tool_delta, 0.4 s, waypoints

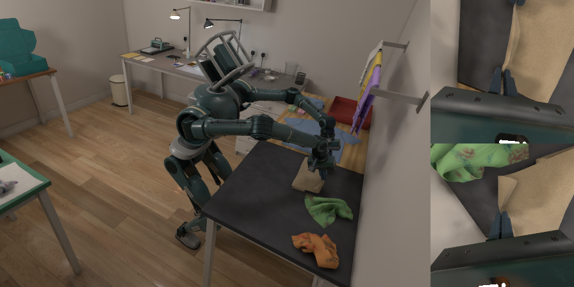R 563 765 882, 41 91 0, -80 36 48, 2. L 629 766 998, 19 92 -36, -80 35 48, 7. Base. Camera 1592, 4 57 82, 100 -6 0

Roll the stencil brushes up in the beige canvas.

R504495520508500498499 L495495520508500501499 B500500500
